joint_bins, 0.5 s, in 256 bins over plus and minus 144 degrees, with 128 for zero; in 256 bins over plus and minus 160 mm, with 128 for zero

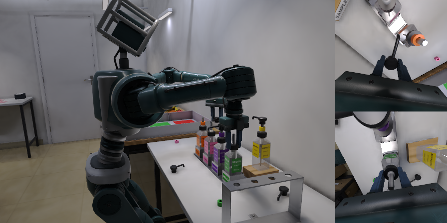R joints 105 40 -112 109 -83 76 -29, 431 -158 168, 0 -1 -100, 100 7 0, 36. L joints 98 34 -99 88 -84 85 -91, 513 156 196, 1 0 -100, -57 82 -1, 33. Torso joints 396. Base. Camera -68 -1010 524, 25 94 -21, 96 -26 -4

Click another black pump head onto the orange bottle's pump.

130 127 125 128 129 126 184 0 134 134 133 142 133 135 109 0 129 128 128 128
